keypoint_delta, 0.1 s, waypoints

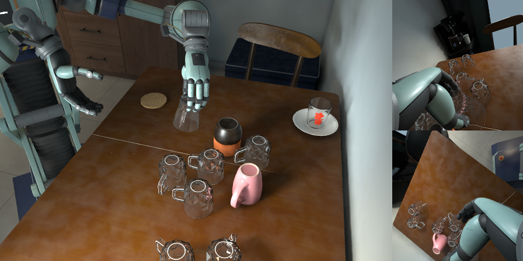R -242 444 661, 92 24 -32, -27 96 -6, 82, tips 15 -2 124, 21 95 126, 4 96 125, -13 96 122. L -24 535 760, -16 98 -10, -24 6 97, 51, tips 16 -14 125, 21 -80 125, 4 -81 126, -12 -74 122. Camera 731, 0 65 76, 100 1 0

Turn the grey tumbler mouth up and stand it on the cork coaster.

R499510503493504483502497504t500500500i500501500m500500500 L490484469452484443468483482t501468492i499518497m500512498r500503500
